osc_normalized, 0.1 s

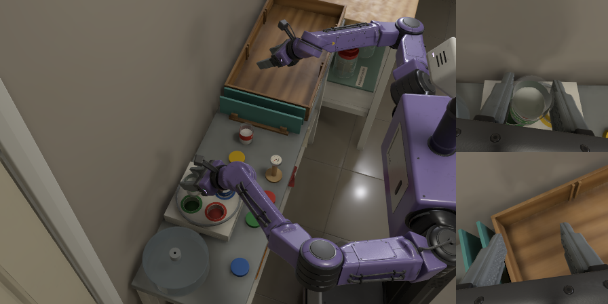R 487 -488 186, 63 -37 -68, -50 -86 0, 70. L 687 -2 157, 72 -31 -62, -40 -92 0, 47. Camera 490 764 1395, 6 -57 -82, -100 -10 -1

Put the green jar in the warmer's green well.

[0.000, 0.000, 0.000, 0.000, 0.000, 0.000, -0.49, 0.007, 0.009, -0.066, 0.000, 0.000, 0.000, 0.22]
